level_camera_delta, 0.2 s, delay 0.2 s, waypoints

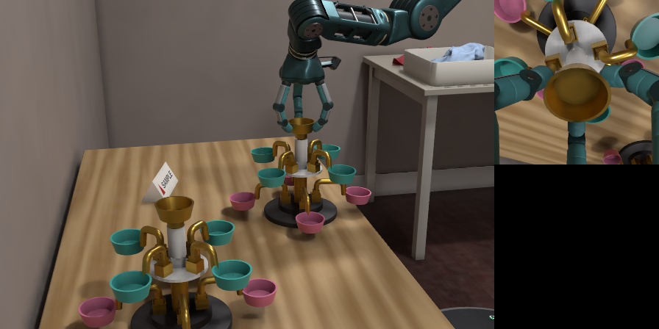R 108 386 1330, 0 100 -1, 7 -1 -100, 49, tips 0 -33 152, 28 16 152, -29 17 152. Base. Camera 598, -1 34 94, 100 2 0

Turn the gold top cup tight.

R500500500499433501506t500496500i503502500m496502500 B499500500
